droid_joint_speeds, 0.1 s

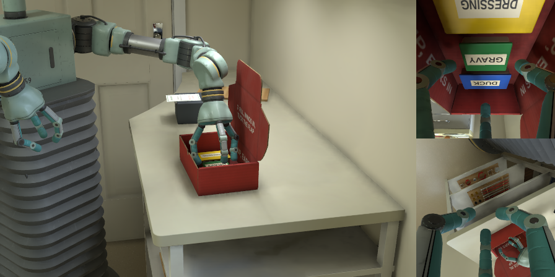R joints 86 59 -68 114 -103 106 112, 429 -217 169, -1 43 -90, -3 90 43, 35, tips 0 -26 146, 22 13 146, -22 12 146. L joints 80 33 -77 81 -129 87 104, 650 153 56, 31 -23 -92, 15 97 -20, 96, tips 0 56 147, 48 -28 147, -48 -28 147. Torso joints 335. Base. Camera 1481 -909 641, -59 72 -37, 78 63 0

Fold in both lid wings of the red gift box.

[0.00, 0.00, 0.00, 0.00, 0.00, 0.00, 0.00, 0.76, 0.000, 0.000, 0.000, 0.000, 0.000, 0.000, 0.000, 0.000, 0.000, 0.33, 0.14, 0.04, 0.31, 0.15, 0.41, 0.04, 0.33, 0.000, 0.000, 0.000, 0.000, 0.000, 0.000, 0.000, 0.000, 0.000, 0.000, 0.000, 0.000, 0.00]
